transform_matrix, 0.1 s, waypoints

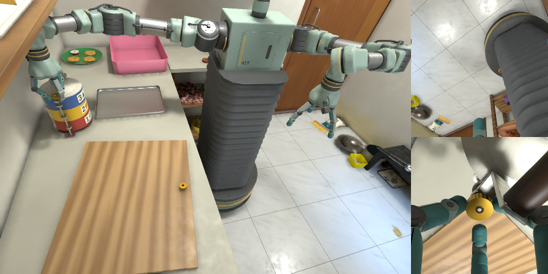R 205 -791 210, 0 0 -100, -25 97 0, 32, tips 0 -24 147, 21 12 147, -21 12 147. L 438 114 237, 0 0 -100, 0 -100 0, 142, tips 0 82 147, 71 -41 147, -71 -41 147. Base. Camera 987 -434 732, -70 20 -69, 18 98 10
right matrix: -0.969 -0.249 -0.004 0.205 -0.249 0.969 0.002 -0.791 0.004 0.003 -1.000 0.210; gripper: 0.032; thumb: 0.000 -0.024 0.147; index: 0.021 0.012 0.147; middle: -0.021 0.012 0.147
left matrix: 1.000 0.000 -0.002 0.438 0.000 -1.000 0.002 0.114 -0.002 -0.002 -1.000 0.237; gripper: 0.142; thumb: 0.000 0.082 0.147; index: 0.071 -0.041 0.147; middle: -0.071 -0.041 0.147
base: 0.000 0.000 0.000

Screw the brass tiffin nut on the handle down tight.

right matrix: -0.979 -0.202 -0.005 0.205 -0.202 0.979 0.003 -0.791 0.004 0.004 -1.000 0.210; gripper: 0.027; thumb: 0.000 -0.022 0.147; index: 0.019 0.011 0.147; middle: -0.019 0.011 0.146
left matrix: 1.000 0.000 -0.001 0.438 0.000 -1.000 0.001 0.114 -0.001 -0.001 -1.000 0.237
base: 0.001 0.000 0.000
